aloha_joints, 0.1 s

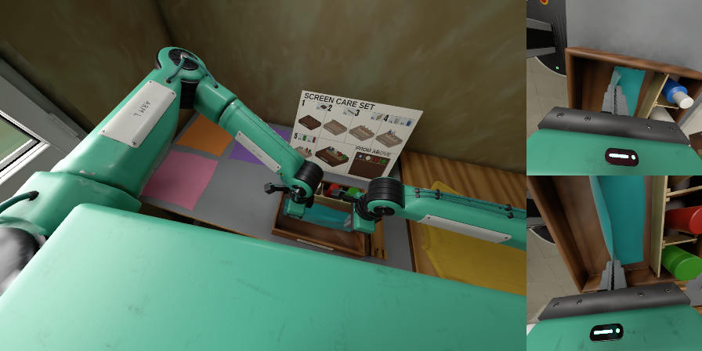R joints 65 60 -95 136 62 -81 -7, 358 -232 70, 0 0 -100, 100 -7 0, 2. L joints 91 6 -117 115 -101 65 17, 369 -45 69, -1 0 -100, 100 -7 -1, 2. Torso joints 659. Base. Head 12 57. Camera 123 12 656, 53 11 -84, 20 -98 0
[1.591, 0.103, -2.047, 2.008, -1.760, 1.136, 0.300, 0.02, 1.137, 1.042, -1.657, 2.371, 1.082, -1.414, -0.127, 0.02, 0.659, 0.000, 0.000, 0.000, 0.202, 1.001]

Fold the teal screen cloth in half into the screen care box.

[1.584, 0.098, -2.052, 2.013, -1.773, 1.136, 0.316, 0.01, 1.127, 1.044, -1.663, 2.378, 1.066, -1.411, -0.120, 0.00, 0.659, 0.000, 0.000, 0.000, 0.201, 1.001]
